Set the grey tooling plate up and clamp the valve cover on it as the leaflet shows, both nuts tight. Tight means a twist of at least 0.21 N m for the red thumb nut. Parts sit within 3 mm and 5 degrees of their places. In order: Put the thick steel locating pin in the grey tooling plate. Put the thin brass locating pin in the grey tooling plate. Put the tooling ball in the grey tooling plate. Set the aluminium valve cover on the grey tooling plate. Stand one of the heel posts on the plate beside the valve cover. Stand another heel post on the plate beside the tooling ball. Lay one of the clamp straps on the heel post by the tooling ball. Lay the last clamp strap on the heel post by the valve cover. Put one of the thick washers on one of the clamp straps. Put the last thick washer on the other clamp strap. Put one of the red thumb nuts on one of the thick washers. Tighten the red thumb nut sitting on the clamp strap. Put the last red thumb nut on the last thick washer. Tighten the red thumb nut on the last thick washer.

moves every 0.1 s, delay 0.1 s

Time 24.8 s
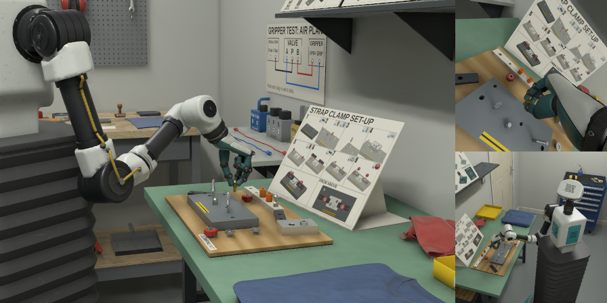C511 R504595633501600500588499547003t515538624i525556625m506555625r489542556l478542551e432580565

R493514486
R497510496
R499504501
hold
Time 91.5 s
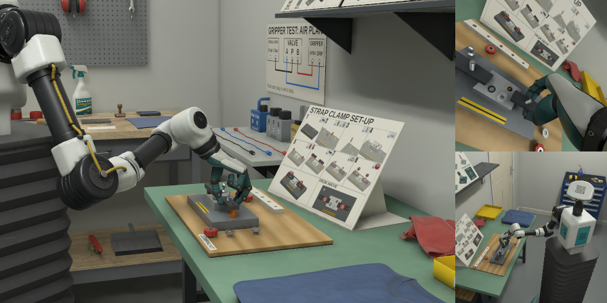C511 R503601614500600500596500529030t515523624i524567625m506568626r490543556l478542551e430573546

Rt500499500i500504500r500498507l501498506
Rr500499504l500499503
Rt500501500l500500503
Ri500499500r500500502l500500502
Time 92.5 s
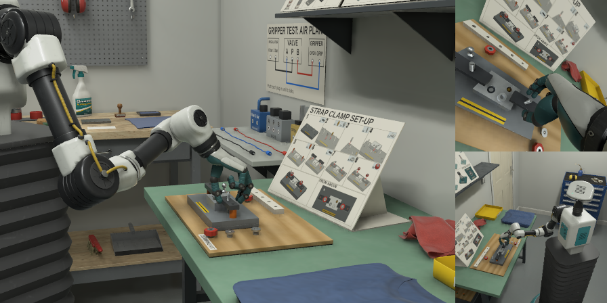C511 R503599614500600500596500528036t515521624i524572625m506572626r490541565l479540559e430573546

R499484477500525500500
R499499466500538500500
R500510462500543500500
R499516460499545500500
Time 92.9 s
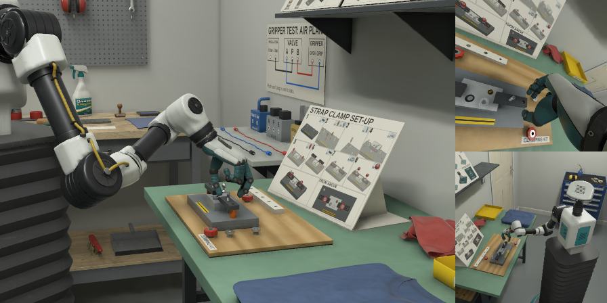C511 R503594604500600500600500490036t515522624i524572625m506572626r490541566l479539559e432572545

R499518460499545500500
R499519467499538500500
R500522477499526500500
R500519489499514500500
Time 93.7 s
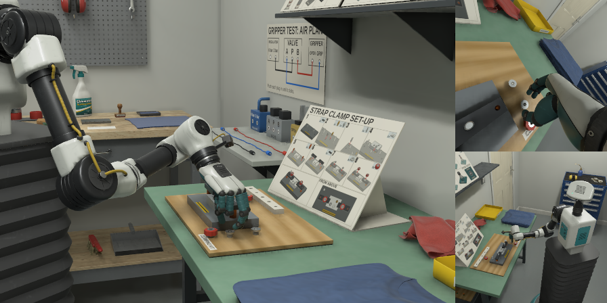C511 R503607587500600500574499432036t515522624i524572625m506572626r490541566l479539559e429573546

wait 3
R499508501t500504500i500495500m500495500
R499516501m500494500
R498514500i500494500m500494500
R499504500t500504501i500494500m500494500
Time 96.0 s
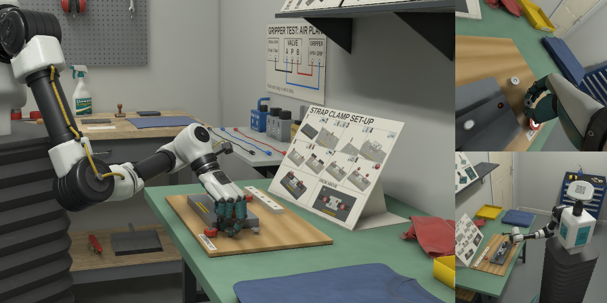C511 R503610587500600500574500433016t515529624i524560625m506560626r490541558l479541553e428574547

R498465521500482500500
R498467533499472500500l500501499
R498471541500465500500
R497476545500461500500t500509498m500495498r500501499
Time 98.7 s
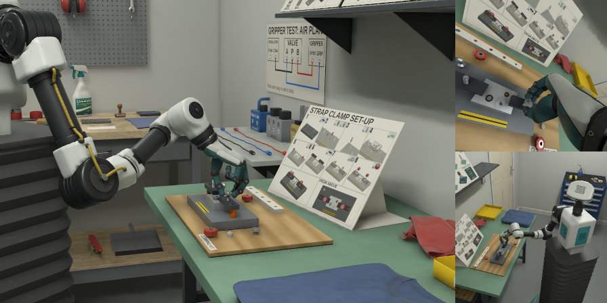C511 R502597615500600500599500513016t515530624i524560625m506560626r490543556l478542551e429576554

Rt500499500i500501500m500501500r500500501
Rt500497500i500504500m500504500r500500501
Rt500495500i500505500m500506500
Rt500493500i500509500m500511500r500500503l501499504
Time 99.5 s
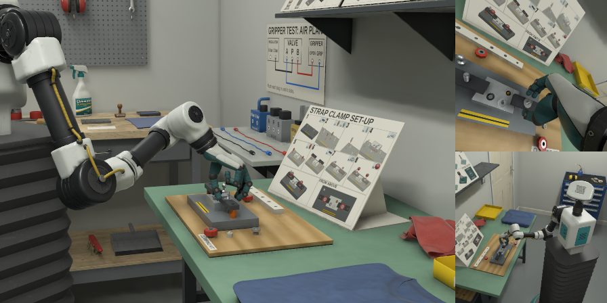C511 R502599615500600500599500513034t515523625i524570625m506573625r490542562l478540556e427576554

Rm500497500r500500502l500500502
Rr500500502
Rr500500502
Rl501500501
R500492500t500498500i500502500m500502500r500499501
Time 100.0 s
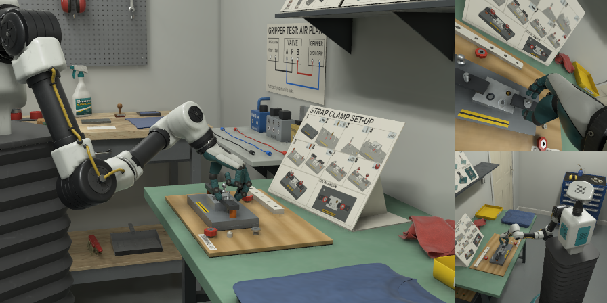C511 R502598615500600500599500513032t515523625i524570625m506570625r490542565l478540558e427576554

R501481499
R506478492t500499500r500499501
R514487480l500499501
R521501468
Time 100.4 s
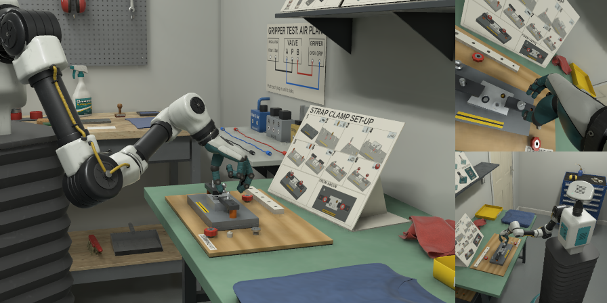C511 R504592613500600500599500513036t515522625i524572625m506572625r490541566l479540559e431574552

R525512463
R524519464
R523521466
R517520474
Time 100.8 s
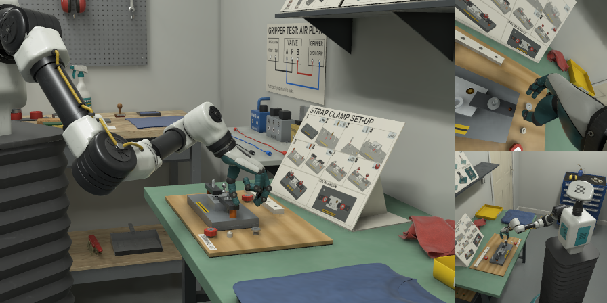C511 R515600596500600500599500513035t515522625i524572625m506572625r490540566l479539560e443556527

R510519485
R504516494
R501509499
R500503501
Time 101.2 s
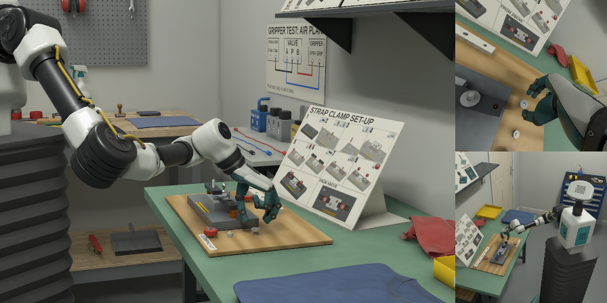C511 R518606591500600500599500513035t515522625i524572625m506572625r490540566l479539560e442555525

R500500501
hold
hold
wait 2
R498508501t500505500i500495500m500495500
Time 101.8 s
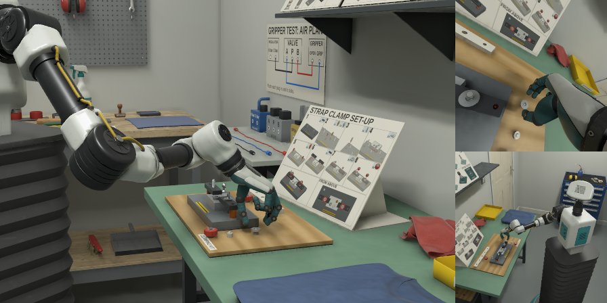C511 R519607591500600500599500513035t515522625i524572625m506572625r490540566l479539560e442556525

R498516501t500506500
R498513501i500495500m500495500
R499504501t500505500i500495500m500495500
R500499501t500505500i500495500m500495500
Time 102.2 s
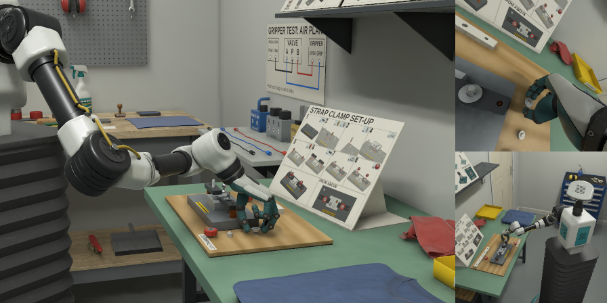C511 R518612591500600500599500513025t515527625i524566625m506567625r490540566l479539560e439559528

Ri500495500m500495500
Rt500505500i500494500m500495500
Rt500500499i500494500m501500500
Rt500505499i499498499m500498499r500500499l500501499
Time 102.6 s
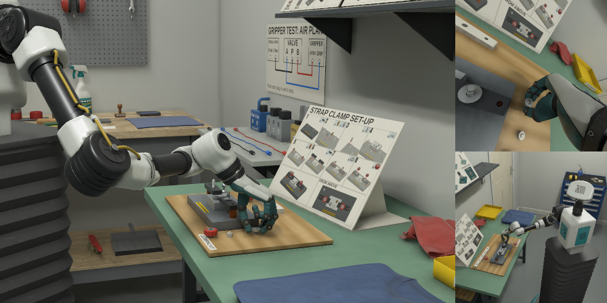C511 R518612591500600500599500513017t515530625i524560626m506562626r490540566l479539560e439559528

Rt501510497i499498498m500496498r500500497l500501498
Rt501509498i499500499m500497499l501500497
Rt501507498i499498499r500500497l501500497
Rr500500497
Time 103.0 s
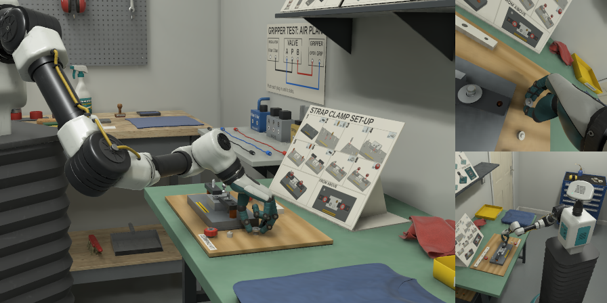C511 R518612591500600500599500513016t515531624i524562625m506563626r490540564l479539557e439560528

Rm500496498r500500497l500500498
hold
Rr500501498l500501498
hold
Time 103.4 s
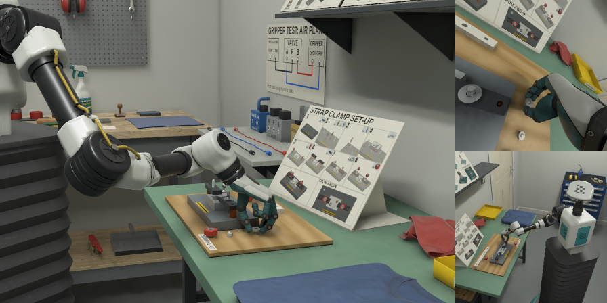C511 R518612591500600500599500513016t515531624i523561625m506563625r490540561l479539555e439560528

R499491500
R499477500
R500463501
R499455502
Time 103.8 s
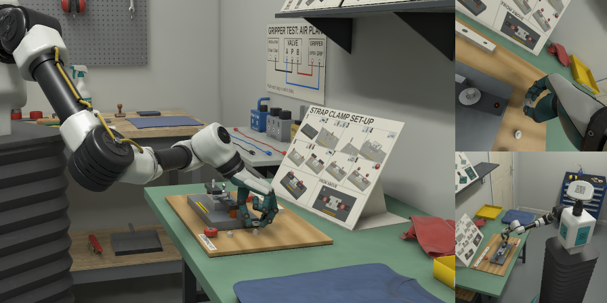C511 R518604591500600500599500513016t515531624i523561625m506563625r490541560l479540554e444553523

R494458512500497500500r499501499
R486468528500493501500t500507498i500497499l500501499
R480480542500489501500r500501498
R476489551500487500500t500506499
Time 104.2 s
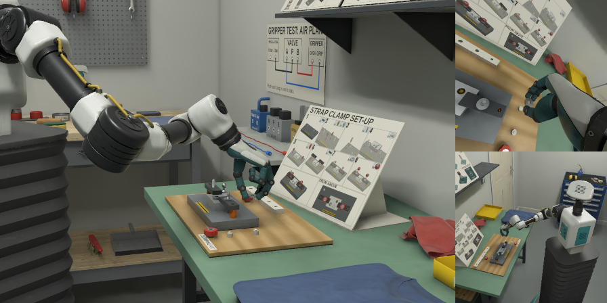C511 R515591598500600500598500520016t515531624i524561625m506563625r490542559l478541553e449546522

R474494555500486500500i500498500
R474495555500486500500
R474495555500485500500
R474496554500485500500
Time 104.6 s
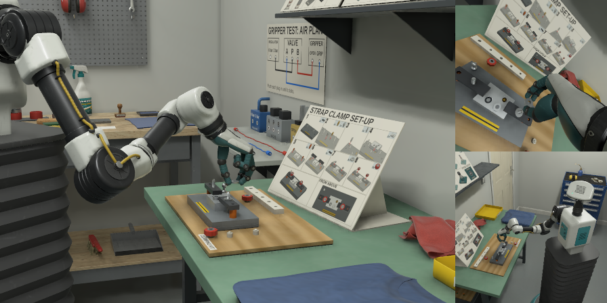C511 R505589620500600500592500538016t515531625i524561626m506563625r490542558l478541553e438570548

R474496553500485500500
R475496552500486500500
R478500544500488500500
R485509529500492500500
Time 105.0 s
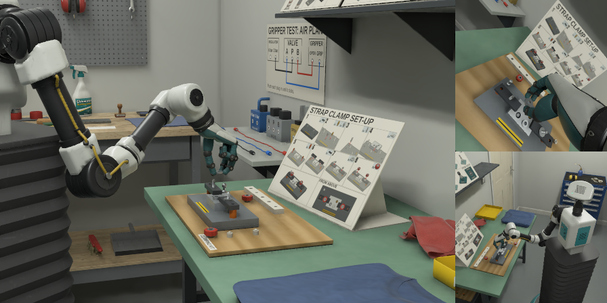C511 R494588642499600500582500557016t515531625i524561626m506563625r490542558l478541553e426577576

R492512514
R497508504
R499503500
R498501500
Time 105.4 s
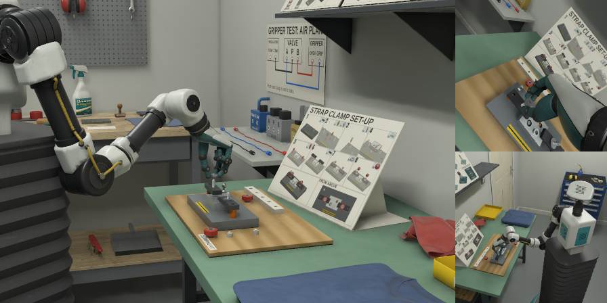C511 R492592647499600500580500561016t515531625i524561626m506563625r490542558l478541553e421578583

hold
hold
hold
hold
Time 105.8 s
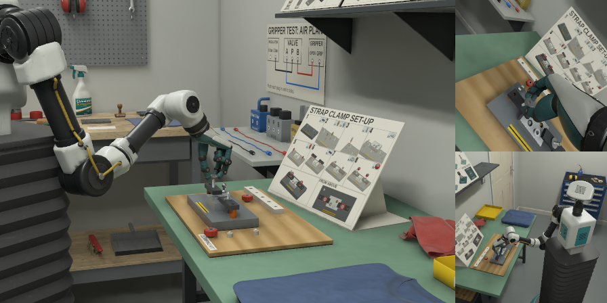C511 R492592647499600500580500561016t515531625i524561626m506563625r490542558l478541553e420578584

hold
hold
R499498500
R499498499
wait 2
Rt501506498m499497499r500500501
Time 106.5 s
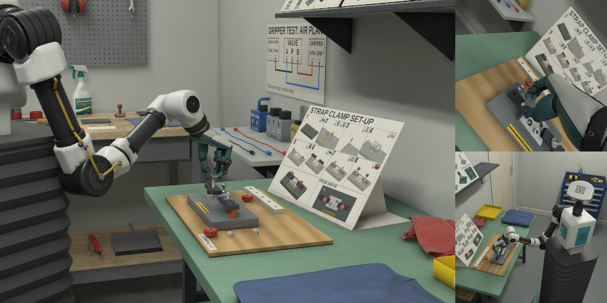C511 R492592647499600500580500561016t515531625i524561626m506563625r490542558l478541553e420578583

hold
hold
R499500501500499499500
R499501501
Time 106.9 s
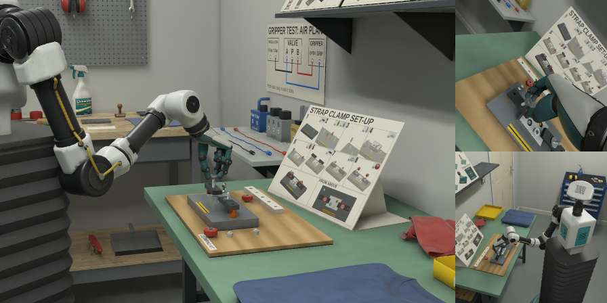C511 R492593647500600500579500561016t515531624i524561626m506563625r490542559l478541553e420578583

R499503501
R499504501
R499504501
R499503500
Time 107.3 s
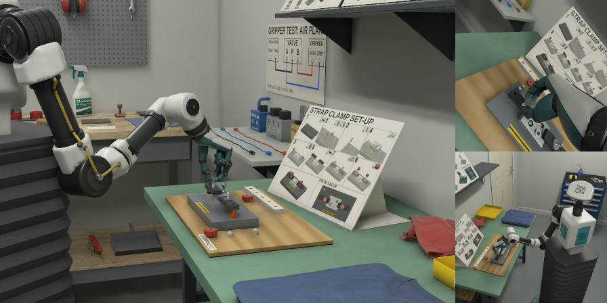C511 R492594647500600500579500561016t515531624i524561626m506563625r490542559l478541553e420578583

R499501500
hold
hold
R499505500
R498510500t500504499m500498499
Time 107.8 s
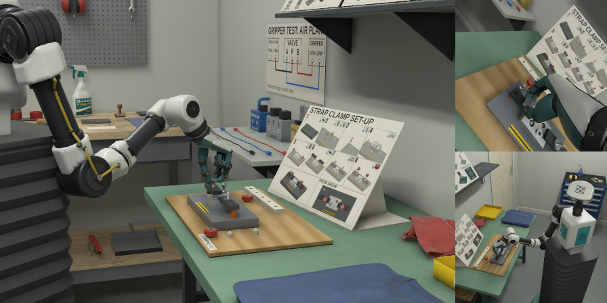C511 R492595647500600500579500561016t515531624i524561626m506563625r490542559l478541553e419579582

R498508500t500501500i500499500m500499500
Rt500499500i500501500m500501500
Rt500497500i500504500m500503500
Rt500495500i500506500m500505500
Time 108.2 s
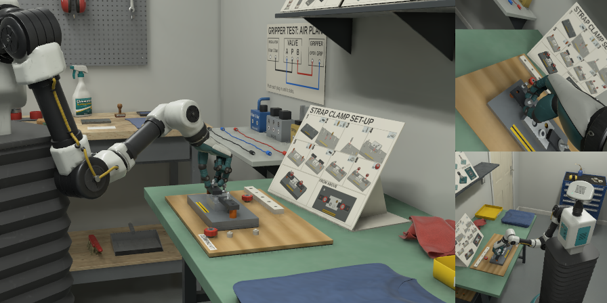C511 R492598647500600500579500561018t515530624i524562626m506563625r490542559l478541553e418579582

Rt500493500i500510500m500507500r500500502l500498502
Rt500496500i499509500m500504500r500500503l500498503
Rt500498500i499508500m501502500r499501504l500499502
Ri500501500r499500503l500500502
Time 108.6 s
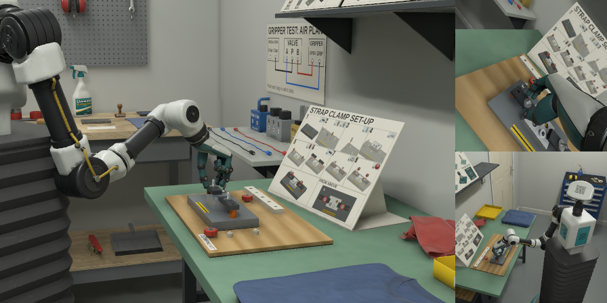C511 R492598647500600500579500561032t515524624i524572626m506570625r490542561l478539555e418579582

Ri500498500
Ri500497500r500500502l500500502
Ri500498500r500500502
Rl501500502
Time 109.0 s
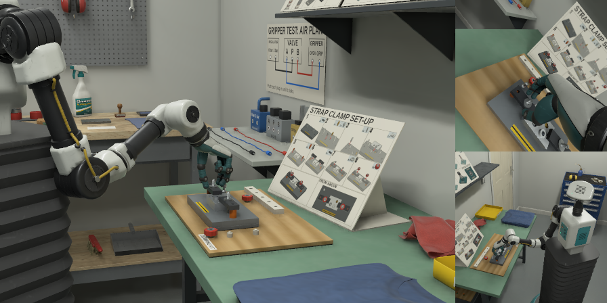C511 R492598647500600500579500561032t515524624i523571625m507570625r490542564l478540557e418579582

Rr500499501
R499492501t500495500i500505500m500505500
R500480501500499500500l500500501
R506475505500491500500i500504500r500499501
R516481511500479500500
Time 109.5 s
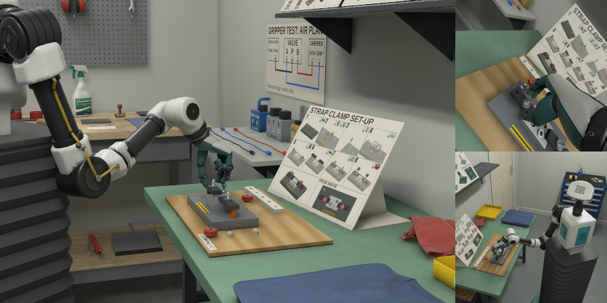C511 R492595647500600500579500562039t515520624i524574626m507573625r490541565l479540559e419579582

R524493515500469500500
R529503518500464500500
R530509519500462500500
R529511520500461500500
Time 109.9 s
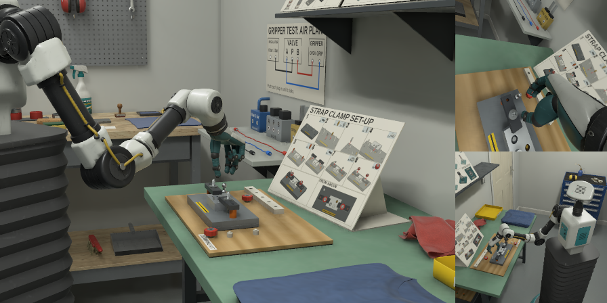C511 R501592653500600499550501587041t515519624i524575626m507575625r490541566l478539559e436572582

R527512519501464500500
R523513516501469500500
R518515512501475500500
R510517507501485499500
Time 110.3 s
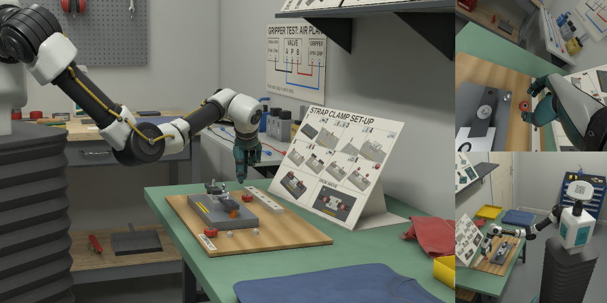C511 R512598660500600499501501600041t515519624i524575626m507575625r490541566l478540559e451560591

R503517503501493499500
R499512500
R499504500
R499500500
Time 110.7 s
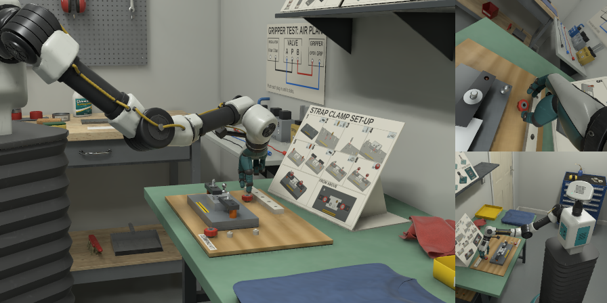C511 R515605662500600500487500599041t515519624i524575626m507575625r490541566l478540559e454554597

hold
hold
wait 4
R498498499
hold
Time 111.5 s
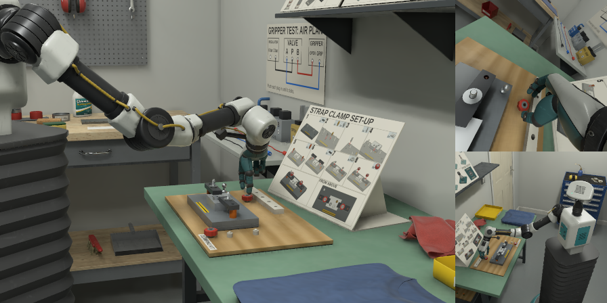C511 R515606663500600500487500599041t515519624i524575626m507575625r490541566l478540559e454554597

hold
hold
R499504499
R499510498t500505500i500495500m500495500
R499513499t500506499i500497499m500498499r500500499
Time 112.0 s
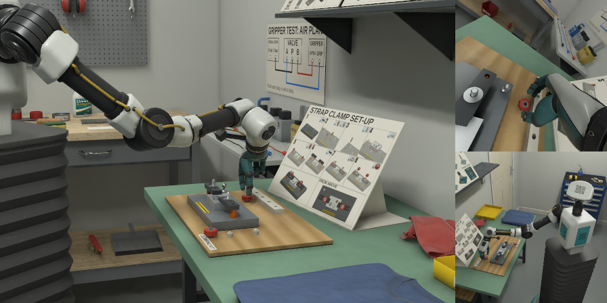C511 R515607662500600500487500599041t515519624i524575626m507575625r490541566l478540559e454554597

R498511500t500504500i500496500m500496500r500499500
R498506500t500504500i500498500m500498500
Rt500500501
Rt500504499i500498499m500498499r500500499
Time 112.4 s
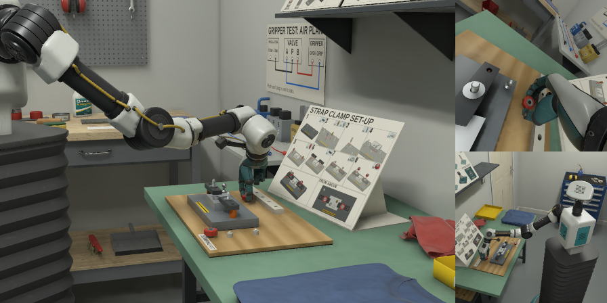C511 R516612662500600500487500599031t515525624i524570625m506570625r490540566l478540559e454554598

Rt500505500i500495500m500495500r500501500
hold
Rt500498500i500501500
Rt500504498i500500499m500500499
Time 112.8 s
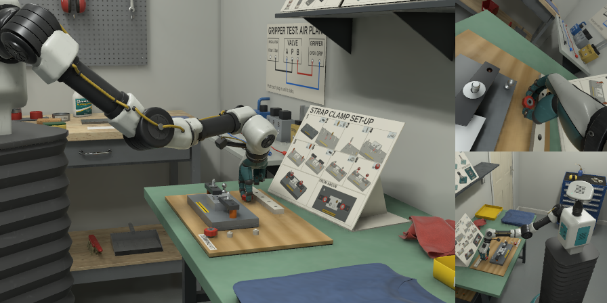C511 R516611662500600500487500599026t515526625i524567626m507567626r490540566l478540559e454554598

Rt501511497i499497499m500498498r500500497l501500498
Rt501514497i499495499m500497498
Rt501508499i499496500r500500497l501500497
Ri499495499r500500497
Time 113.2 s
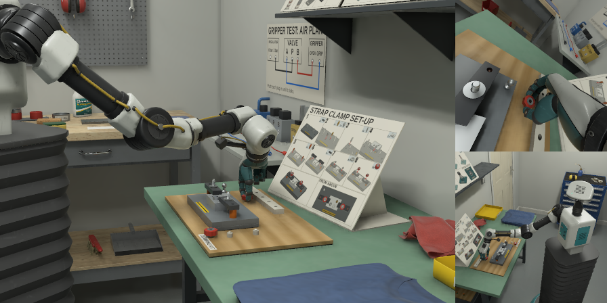C511 R516612662500600500487500599025t515529624i524568625m507568625r490540564l479540558e454554598

Rt500507498m500495499l501500498
Rt500509498i500494499m500494499r500500497l500500498
Rt500510498l500500498
Rr500501497l500500498
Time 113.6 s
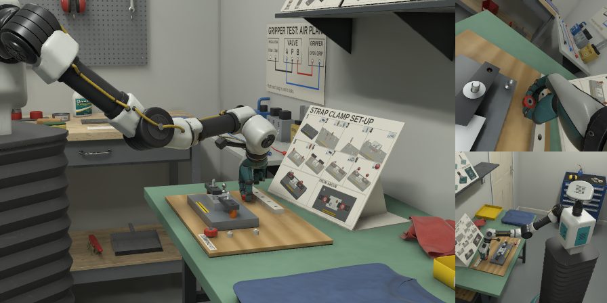C511 R516612662500600500487500599025t515528624i524567625m507567625r490540560l479540555e454554598

R498491498500499500500t501511497r500501497l500501498
R497477496500498500500l500501498
R495467485500494500500t501512497r500501498l500501498
R490466469500487500500i499494498m499494498
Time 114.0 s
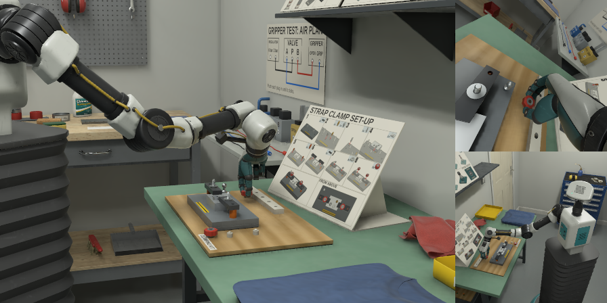C511 R515606661500600500485500599024t515528624i524567625m507567625r490541558l478541552e454554596

R486471455500481500500t501513496m499493497r500501499l500501499
R484475448500478500500i499493498r500501499
R484477445500477501500
R484479446500477501500m500494498r499501499
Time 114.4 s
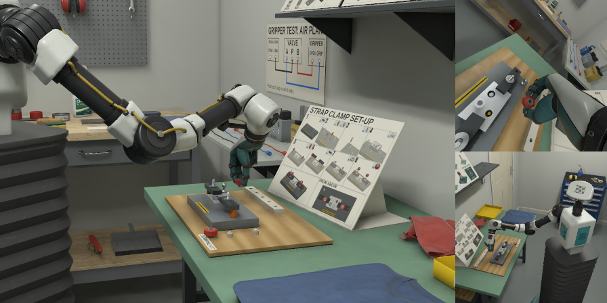C511 R509594640501600500456500590024t515528624i524567625m506566625r490542556l478542551e458557575

R484478446500477501500
R484479447499477501500
R486486455499481501500
R490499469500487501500
